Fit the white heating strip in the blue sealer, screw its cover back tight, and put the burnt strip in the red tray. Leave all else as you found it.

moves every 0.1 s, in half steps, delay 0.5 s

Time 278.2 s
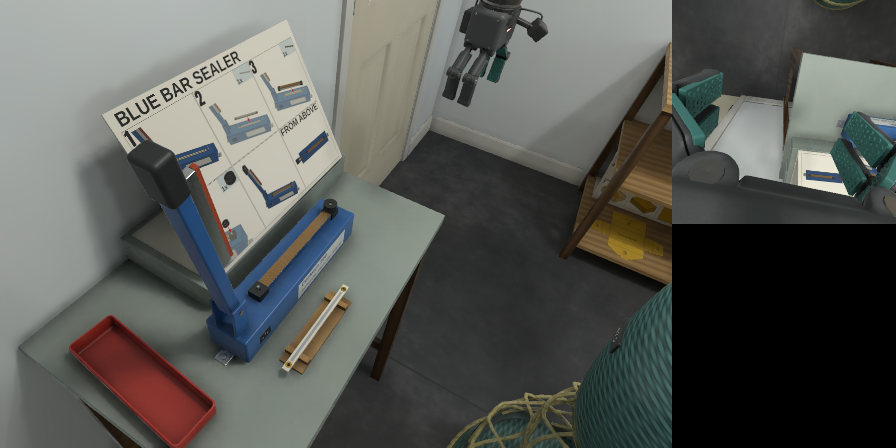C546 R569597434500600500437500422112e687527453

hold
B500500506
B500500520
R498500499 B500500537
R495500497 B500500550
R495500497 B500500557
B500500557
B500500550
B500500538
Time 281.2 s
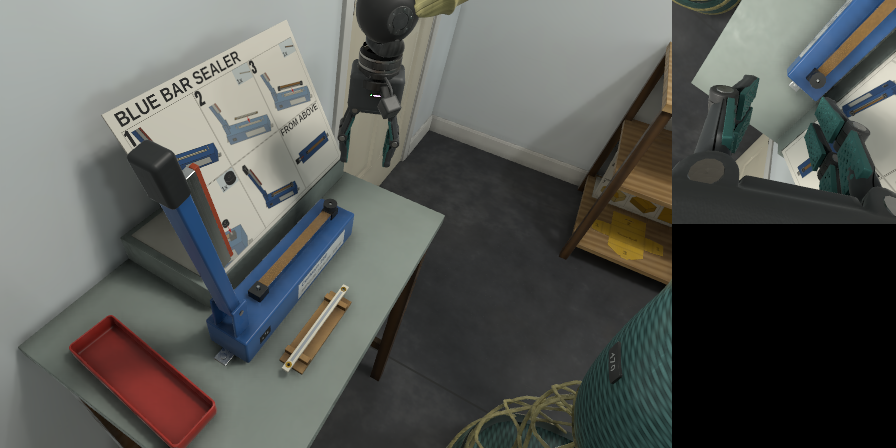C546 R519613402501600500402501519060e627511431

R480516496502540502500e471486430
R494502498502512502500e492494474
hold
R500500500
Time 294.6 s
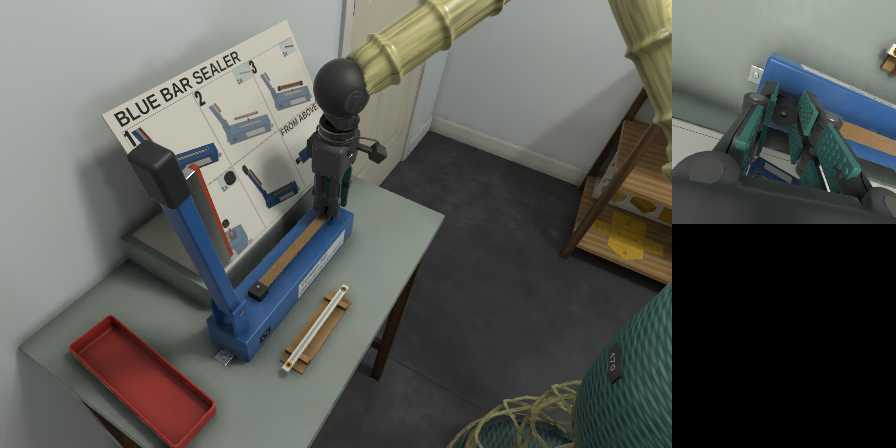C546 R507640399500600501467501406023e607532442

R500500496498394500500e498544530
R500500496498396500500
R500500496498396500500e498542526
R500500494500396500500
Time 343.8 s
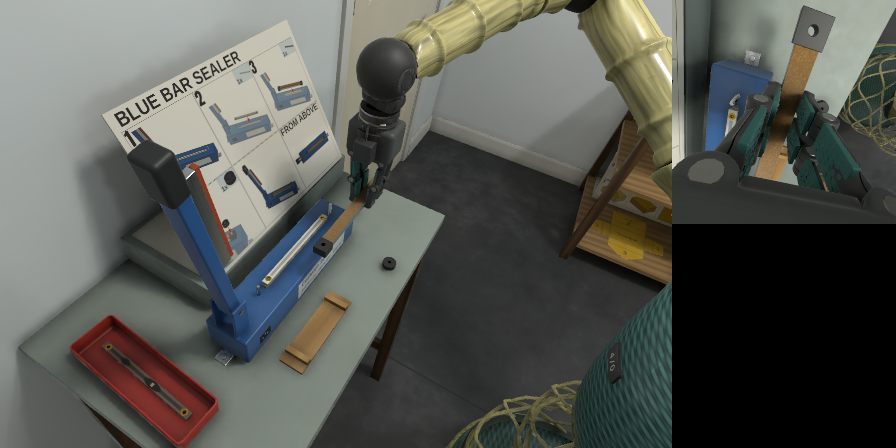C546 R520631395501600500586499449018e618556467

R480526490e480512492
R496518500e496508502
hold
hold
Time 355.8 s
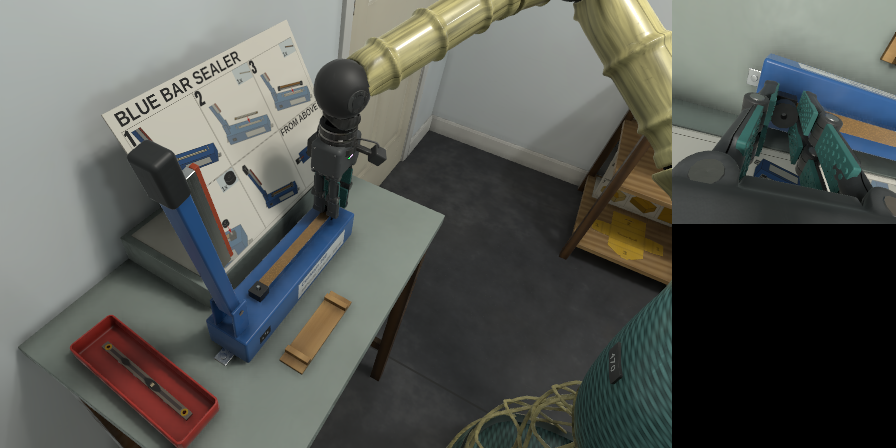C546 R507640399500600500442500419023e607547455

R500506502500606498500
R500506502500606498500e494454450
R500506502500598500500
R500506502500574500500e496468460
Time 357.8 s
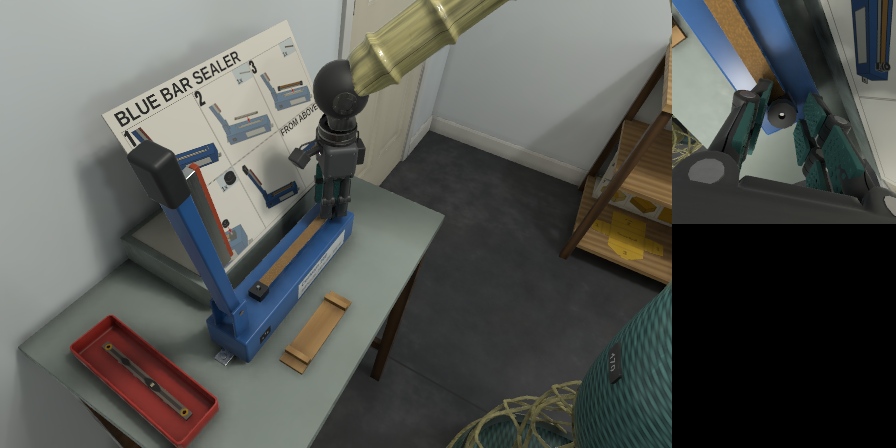C546 R507641399500600500475500597035e602510407

R500500500500396500500
R500500498500394500500e509546576
R502498500500394500500
R502500502500396500500e507550568
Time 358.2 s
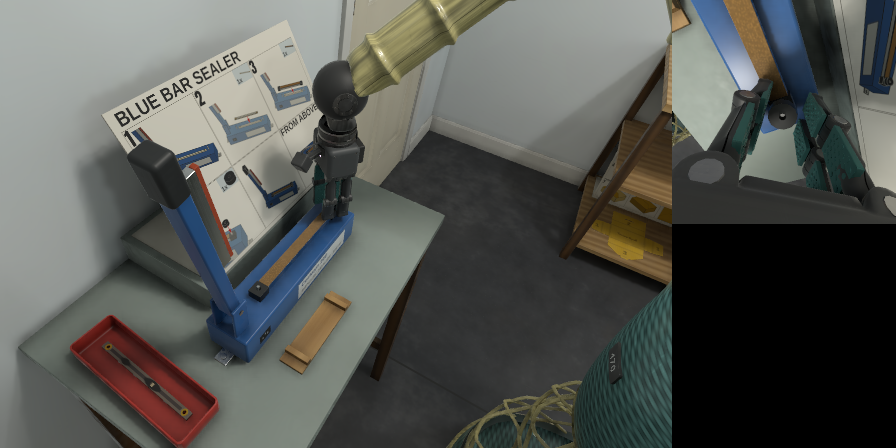C546 R507641399500600500454500589035e603512411

R500500500500396500500
R498500498500396500500e504548554
R498500498500394500500
R500500500500394500500e502548546
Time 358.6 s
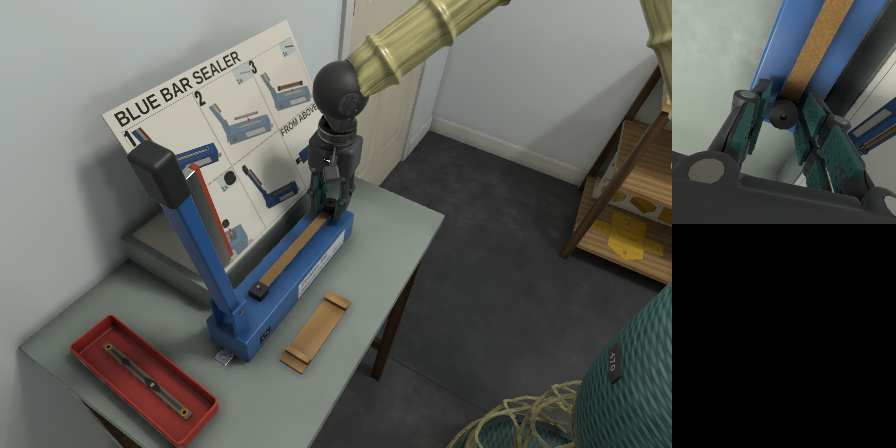C546 R507641399500600500404500527035e605521428

R500500498500394500500
R500502498500394500500e502548540
R500500498500396500500
R500500500500394500500e500542532
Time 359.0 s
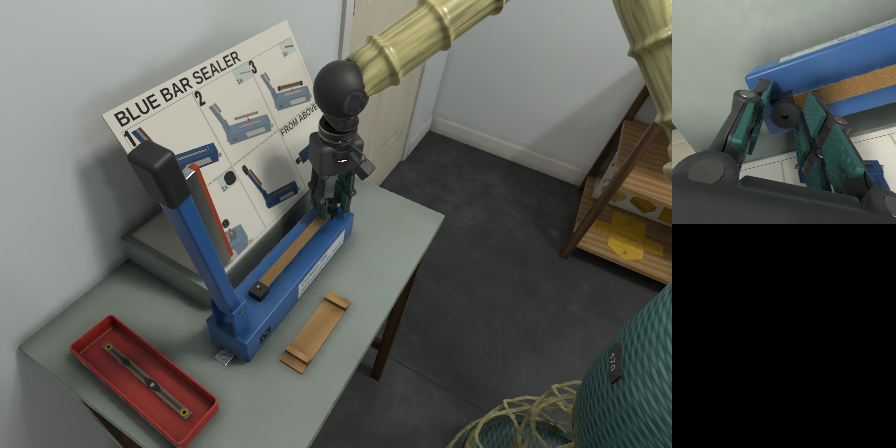C546 R507641399500600500414500449035e606531442

R500500500500394500500
R500502500500396500500e498540526
R500500498500394500500
R500500500500394500500e500538524
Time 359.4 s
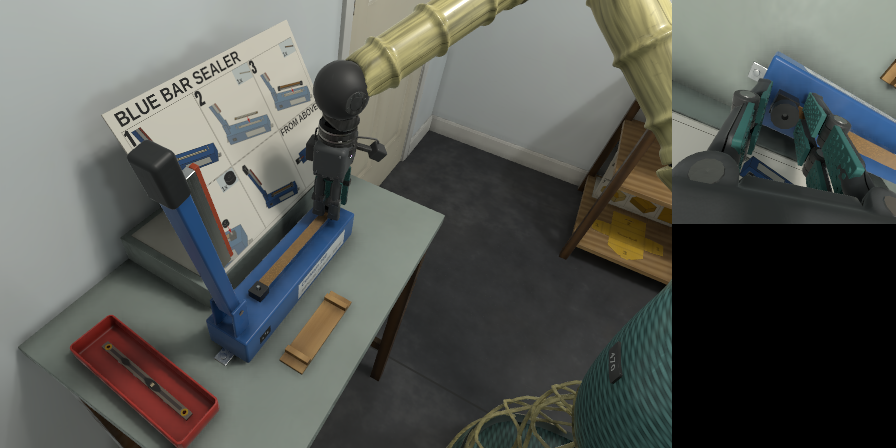C546 R507641399500600500477500403035e607542451

R500500498500394500500
R500500498500394500500e498534518
R500500500500396502500
R500500500500400502500e500532516
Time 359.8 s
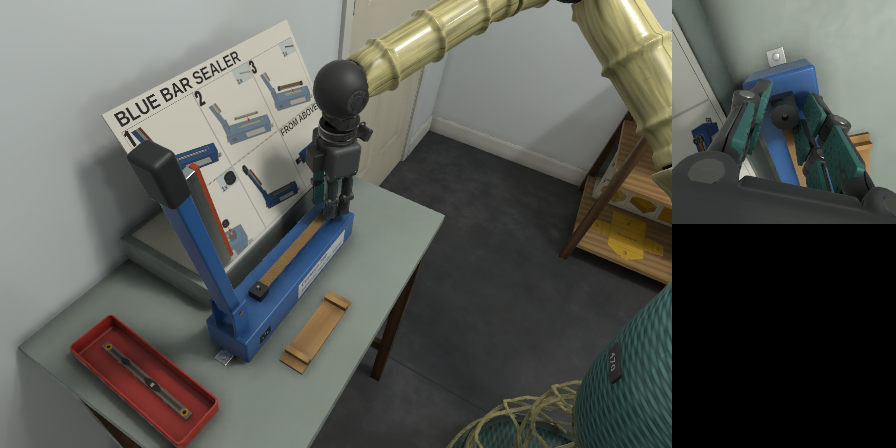C546 R507641399500600500555500416035e606550457

R500500498500400500500
R500500498500398500500e496530512
R500498500500398500500
R500500500500400500500e498528512
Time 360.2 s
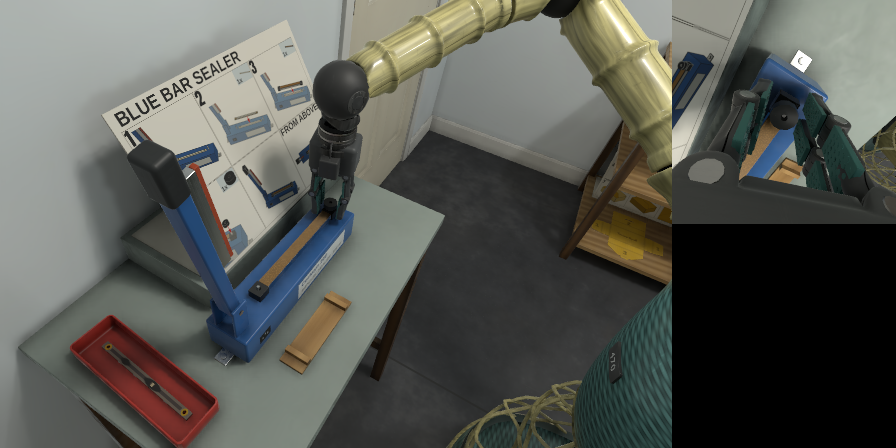C546 R507641399500600500599500484035e606558462

R500500498500400502500
R500502498500400500500e498526510
R500500500500398500500
R500500500500400500500e498524508
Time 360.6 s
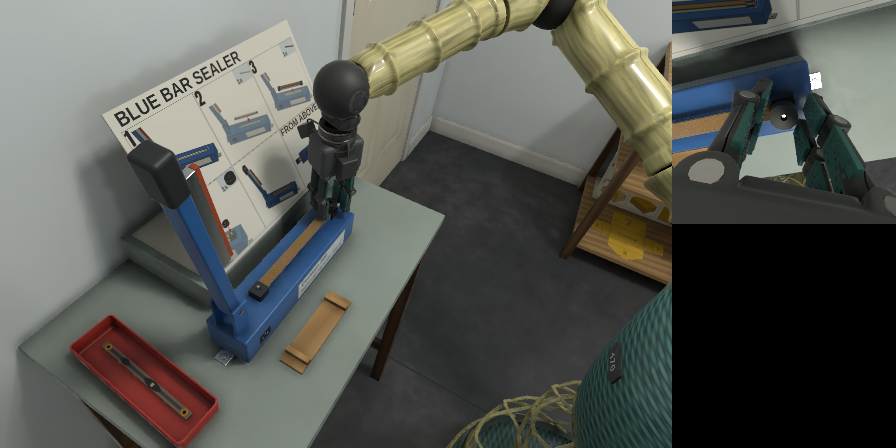C546 R507641399500600500582500558035e606565465

R500500500500406502500
R500500498500440502500
R500500498500476500500
hold
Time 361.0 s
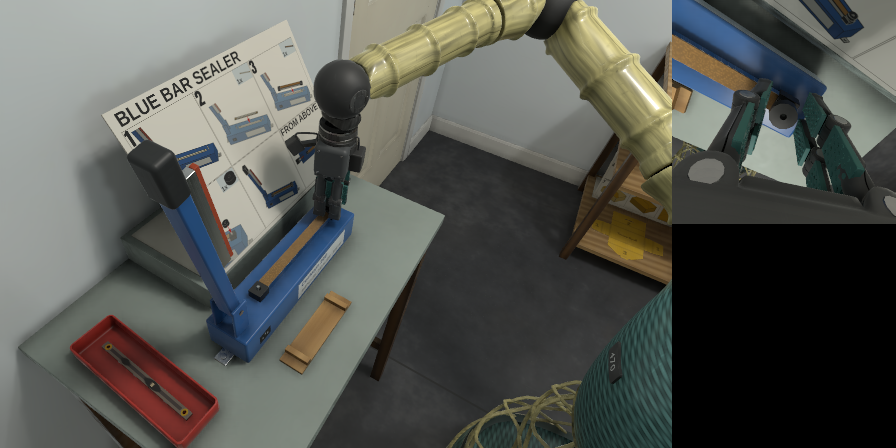C546 R507641399500600500518500598035e605570467

hold
R500500500502502500465
hold
R500498500500500500500
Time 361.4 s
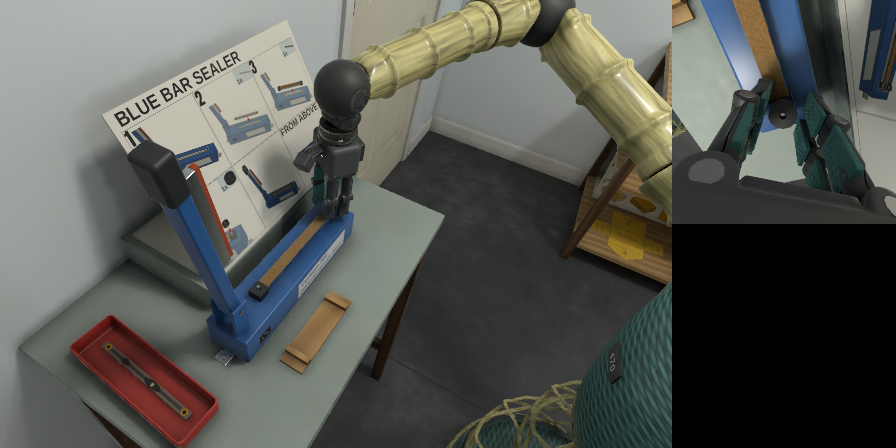C546 R507641399500600500455500589035e605574468

hold
R500498500500506500500
R500498500500540500500e500498500
R500498500500578500500
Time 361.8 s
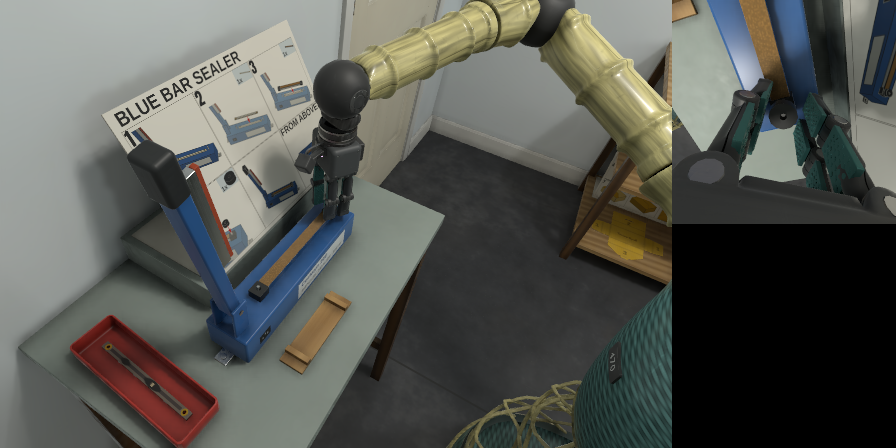C546 R507641399500600500453500589034e605574468

R500498500500596500500e502480494
R500500500500600500500
R500498500500600500500e504478492
R500498500498600498500
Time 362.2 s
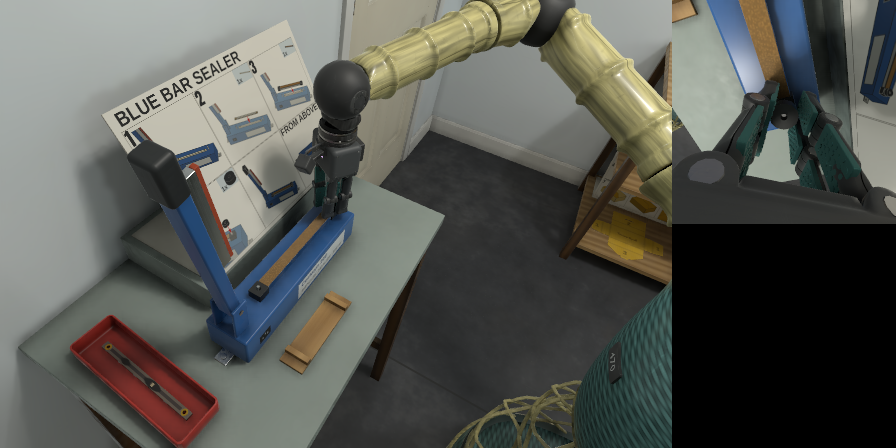C546 R507641399500600500455500589022e605574468

R500498500498602500500e502476490
R500498500500600500500
R500498500500600500500e502474490
R500498500500600500500
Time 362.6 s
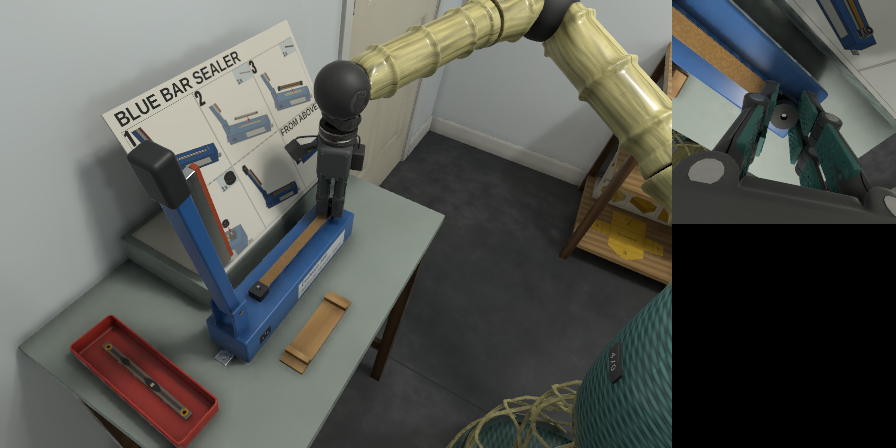C546 R507641399500600500521500598022e605570467

R500498500500602500500e504472488
R500498500500600500500
R500498500500602500500e504470486
R500498500500602500500
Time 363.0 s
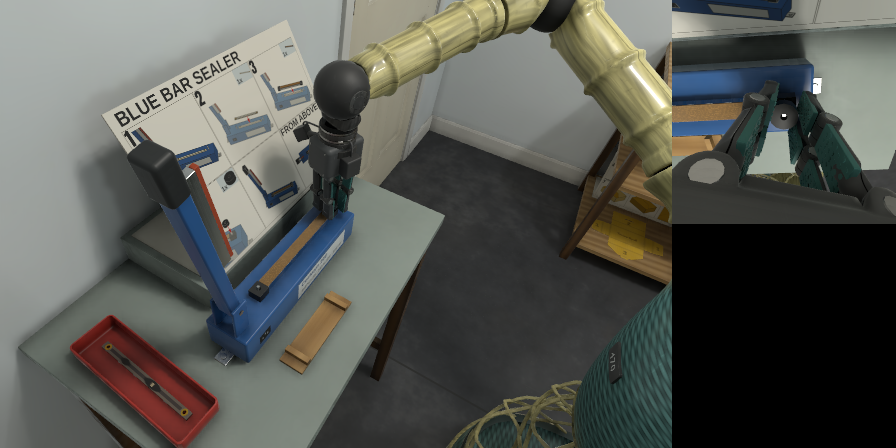C546 R507641399500600500583500556022e606564464

R500498500498604500500e502468482
R500500500498606500500
R500500502500606498500e502464478
R500500502500606498500
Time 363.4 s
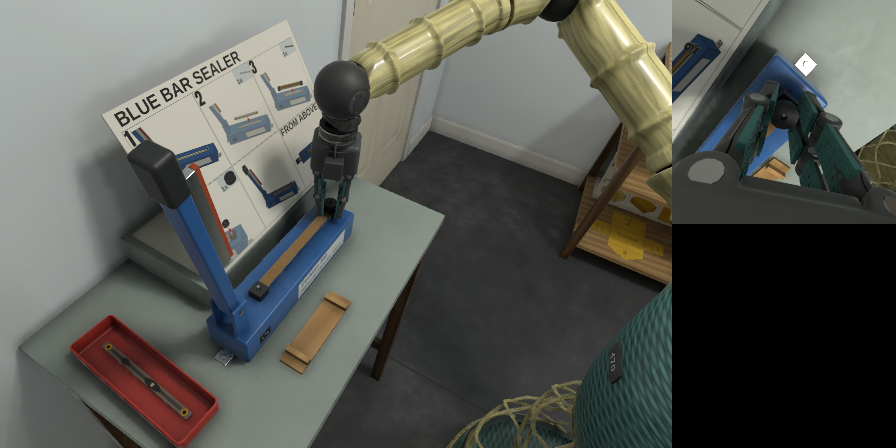C546 R507641399500600500598500481022e606558461

R500500502500606500500e502462474
R500500502500606498500
R500500502498606498500e500460468
R500500502500606500500e500460468
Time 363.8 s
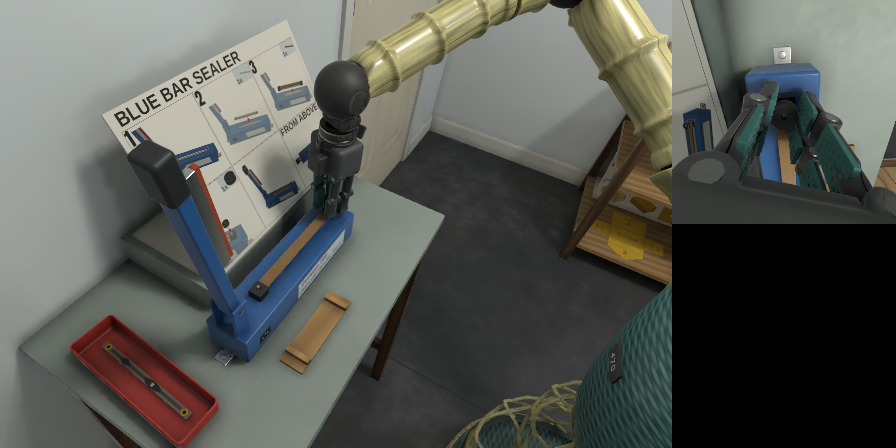C546 R507641399499600500555500416022e607550457

R500500502500606500500
R500500502500608500500e498454456
R500500502500606500500
R500500502500606500500e498454448
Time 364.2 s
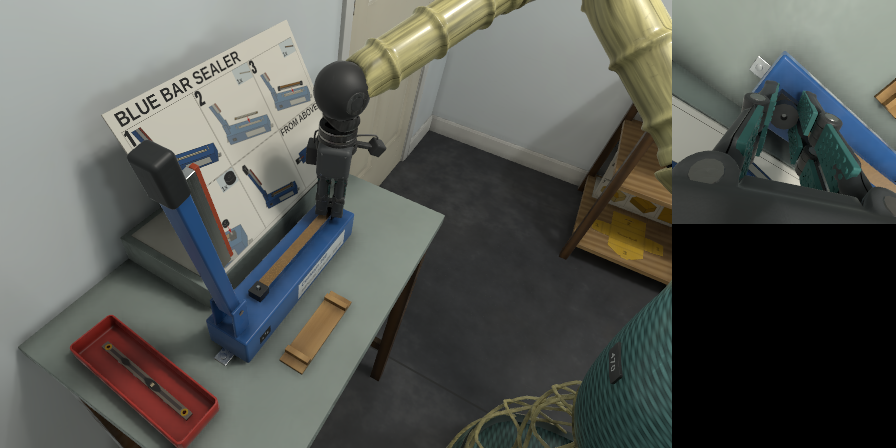C546 R507641399500600500477500403022e606542451

R500500502500606500500
R500500502500604500500e494452438
R500500502500606498500e493454434
R500500502500608498500e491456428
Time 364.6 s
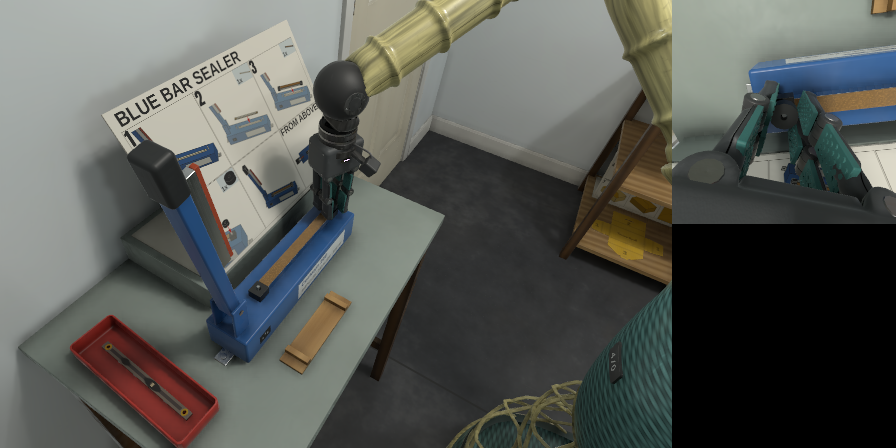C546 R507641399500600500413500450022e606532443

R500500502500602498500
R500500502500594498500e489464428
R500500502502586498500
R500500504502556498500
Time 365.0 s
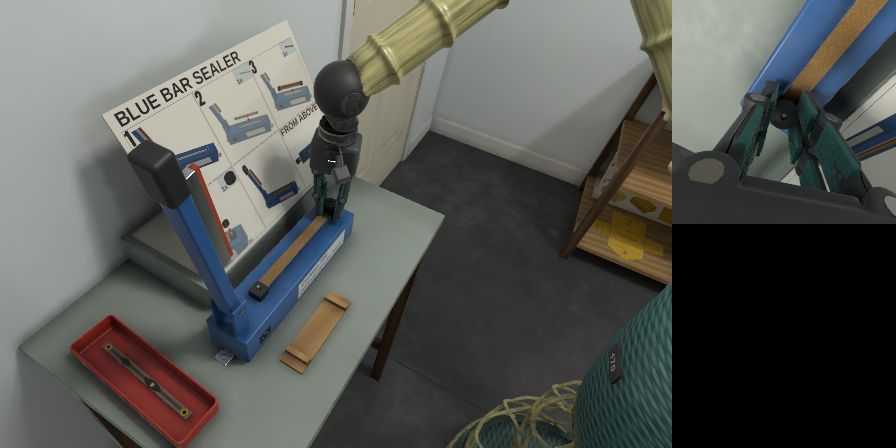C546 R507641399500600500404500528022e605522430

Re494490470
hold
hold
R500500504500500498512
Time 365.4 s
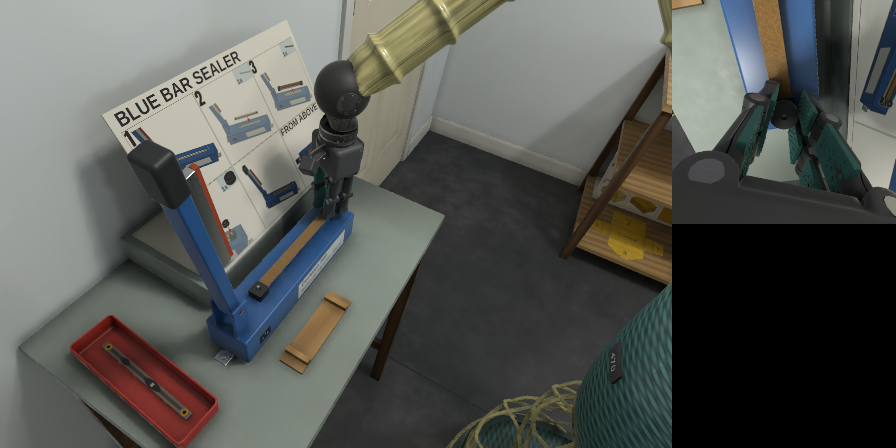C546 R507641399499600499452500588022e603513415

hold
hold
hold
R500500498502496500500
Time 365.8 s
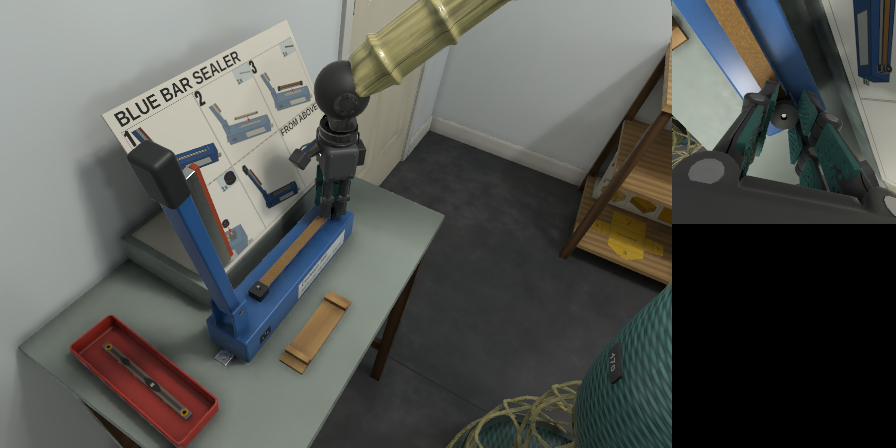C546 R507641399499600500475500597022e602510407

R498500496502462500500
R500498496500420500500e510524562
R500500500498400500500
R500502502500394500500e513542584
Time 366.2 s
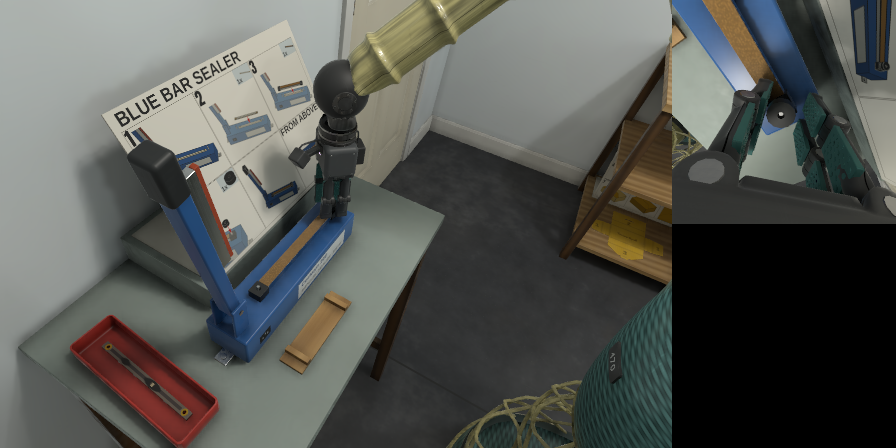C546 R507641399500600499475501597034e602510407

R500500498500394500500
R500498498500394500500e509546574
R500498500500394500500
R500502500500396500500e507548564
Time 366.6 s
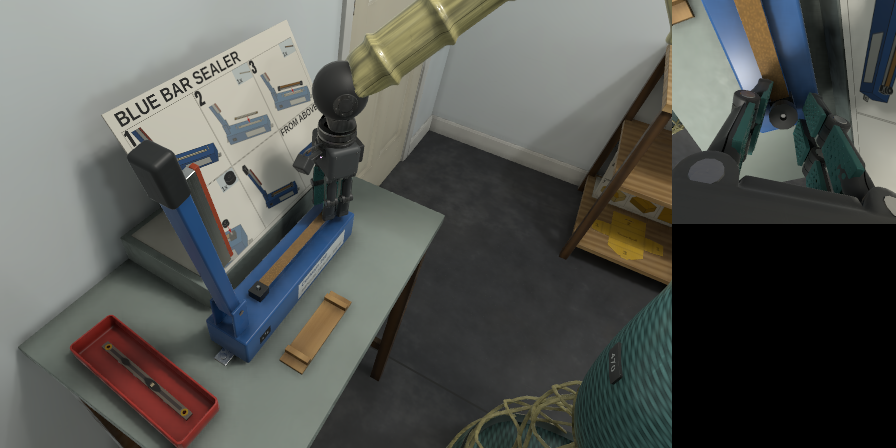C546 R507641399500600500447500585034e603512413

R500502498498394500500
R500500500498394500500e506550556
R500498500500394500500e504548550
R500500498500394500500
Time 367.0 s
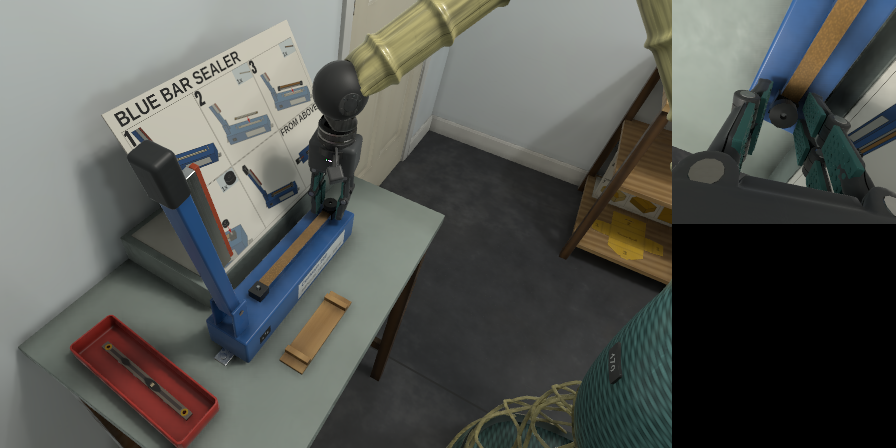C546 R507641399500600500402500520034e605522430

R500500498500394500500e502546540
R500500500500394502500
R500500500500394502500e500544534
R500500498500396500500
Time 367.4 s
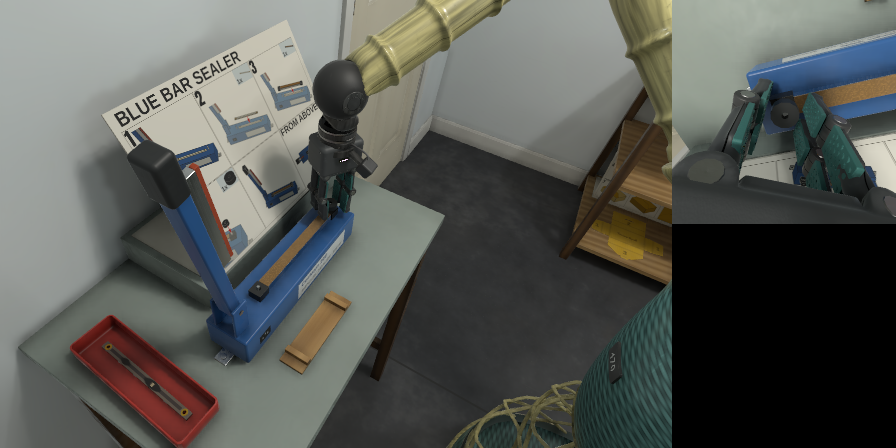C546 R507641399500600500418500442034e606533443

R500500498500394500500e498540526
R500500498500394500500
R500502500500394500500e498538524
R500500500500394502500
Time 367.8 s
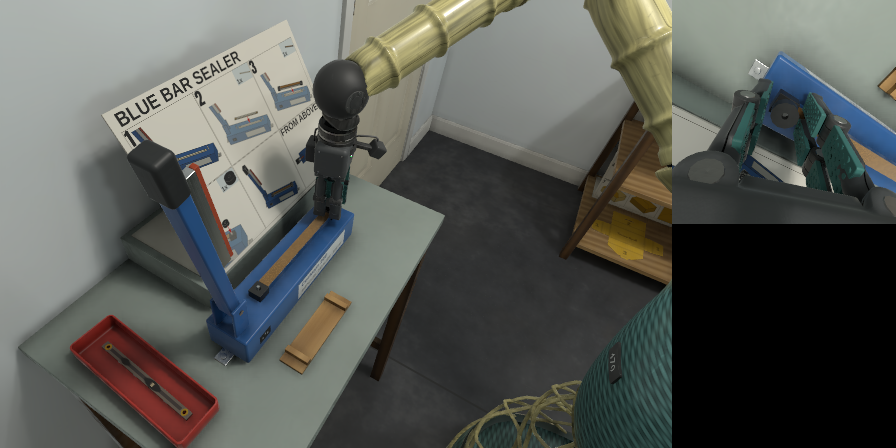C546 R507641399500600500486500401034e607542452

R500500500500398502500e500536520
R500500498500398500500
R500500500502400500500e496532514
R500500498500398500500
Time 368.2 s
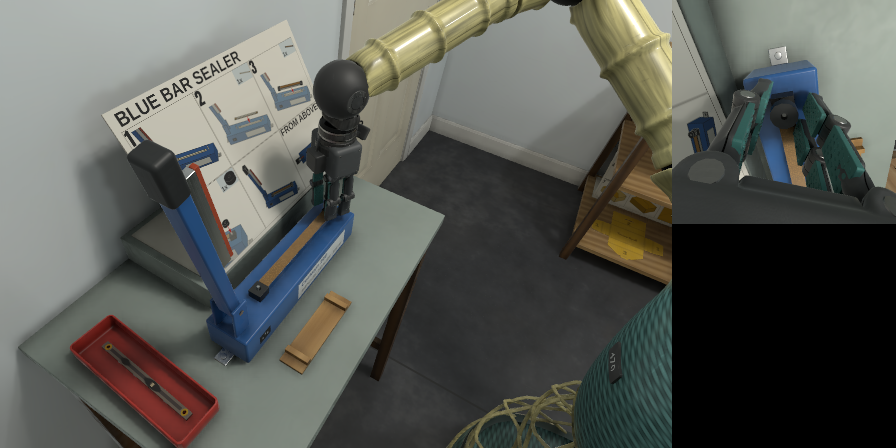C546 R507641399500600500562500421034e606551458

R500500498500398500500e498530514
R500500500500398502500
R500500500500400502500e500526512
R500500498500400500500
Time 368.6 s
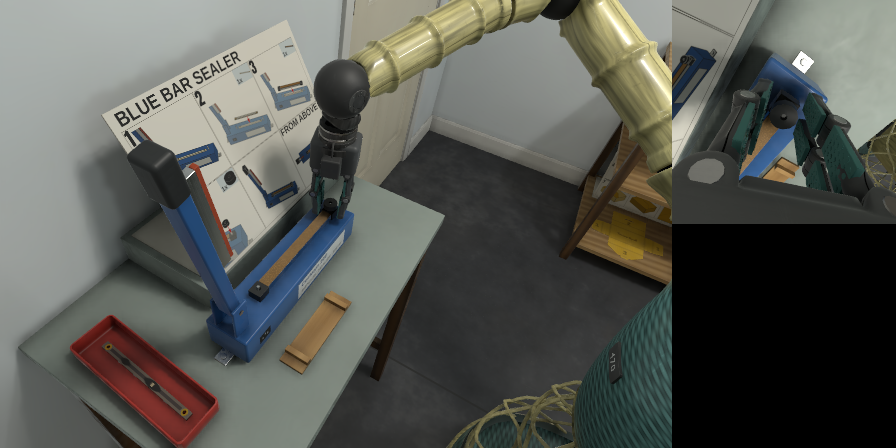C546 R507641399500600500599500489034e606559462

R500500498500400500500e496524508
R500500498500400500500e498526510
R500500500500398500500e498526510
R500500500500400502500
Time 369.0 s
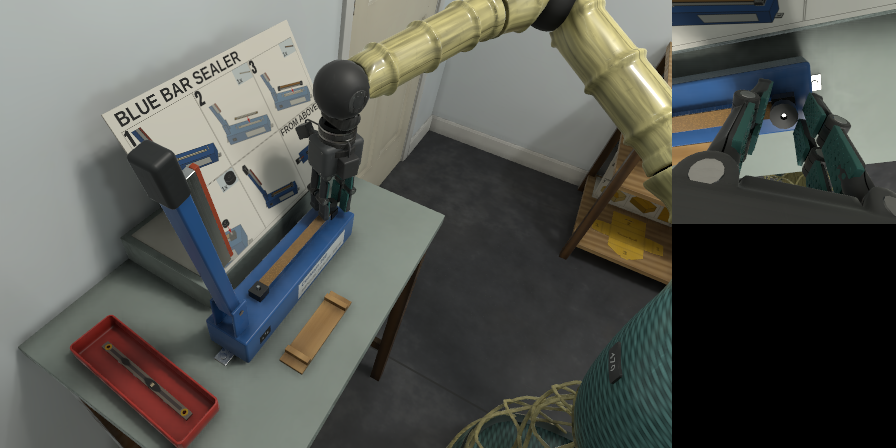C546 R507641399500600500578500563034e606565465

R500500500500414502500e498520506
R500498498500452500500
R500500500
hold
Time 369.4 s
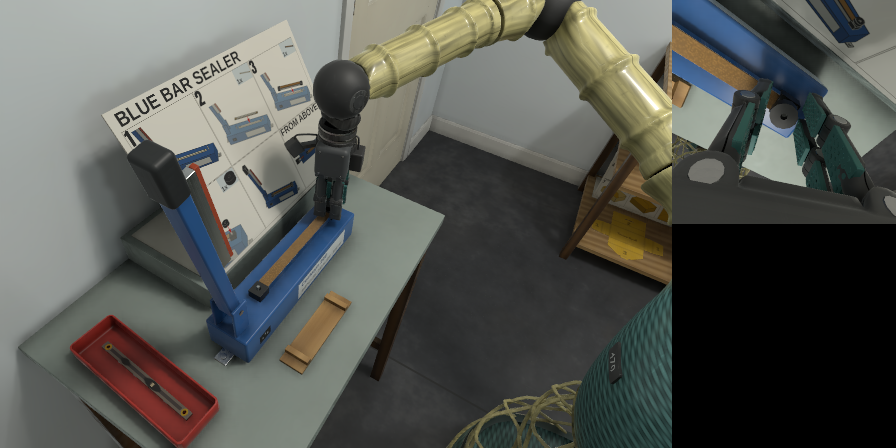C546 R507641399500600500512500599034e605571467

hold
R500500498500500500465
hold
hold
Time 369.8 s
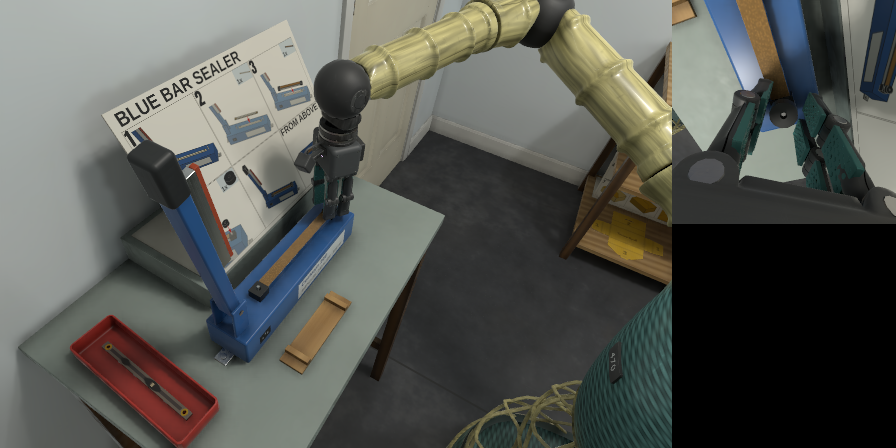C546 R507641399500600500454500589034e605575468

hold
R500498500500512500500
R500498500500552500500e502490498
R500498500500586500500
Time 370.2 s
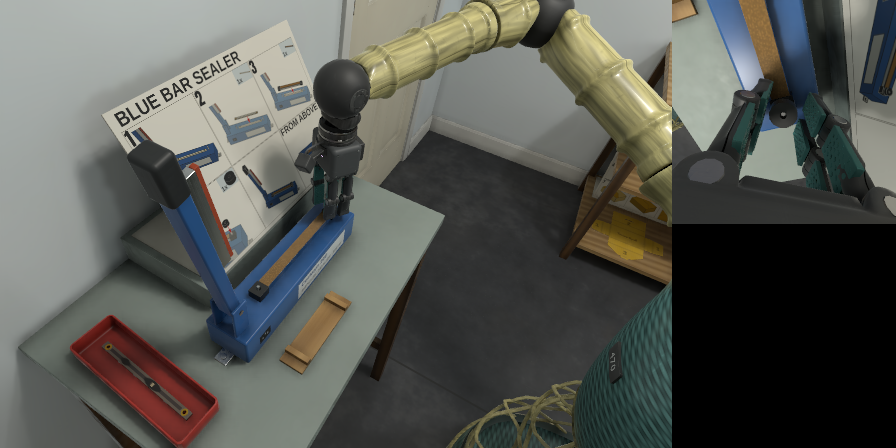C546 R507641399500600499454501589034e605574468

R500498500500600500500e502478492
R500498500500602498500
R500498500500600498500e502478492
R500498500500600498500
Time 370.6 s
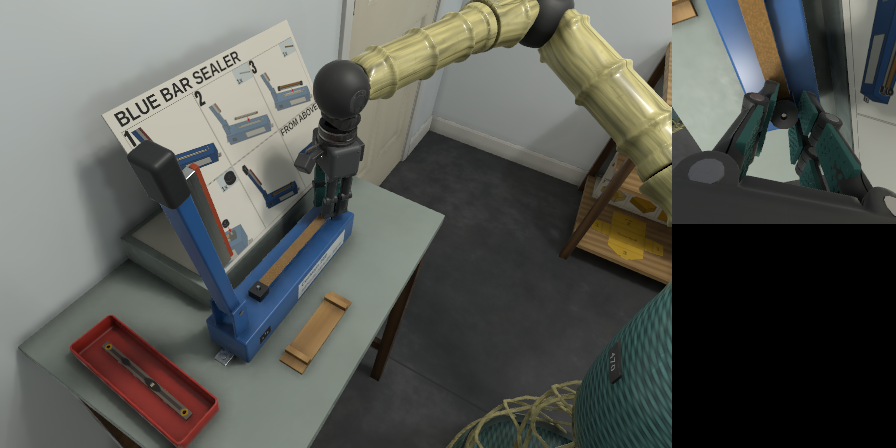C546 R507641399500600499457501590023e605574468

R500498500500602498500e502474490
R500498500500602498500
R500498500500600498500e502474488
R500498500500600498500
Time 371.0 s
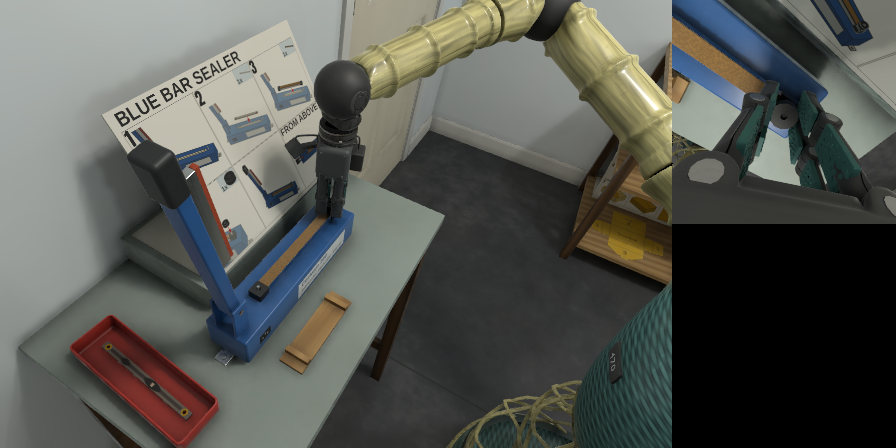C546 R507641399500600500526500596023e605569466

R500498500500600498500e502472488
R500498500500600498500
R500498500498600498500e502470484
R500498500498604498500e502472484
